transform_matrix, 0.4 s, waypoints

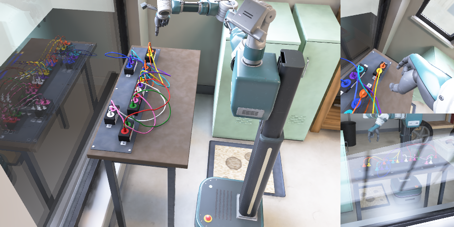R 526 -498 249, 17 1 -99, 12 -99 1, 32, tips 15 14 124, 15 79 125, 6 43 75, -10 40 66, -21 39 59. Base. Camera 196 1061 1120, 12 -72 -69, -99 -16 0
matrix: 0.978 0.120 0.172 0.526 0.120 -0.993 0.012 -0.498 0.172 0.009 -0.985 0.249; gripper: 0.032; thumb: 0.015 0.014 0.124; index: 0.015 0.079 0.125; middle: 0.006 0.043 0.075; ring: -0.010 0.040 0.066; little: -0.021 0.039 0.059
base: 0.000 0.000 0.000

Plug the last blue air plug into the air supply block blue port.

matrix: 0.976 0.120 0.180 0.470 0.120 -0.993 0.014 -0.527 0.180 0.008 -0.984 0.240; middle: 0.007 0.043 0.075
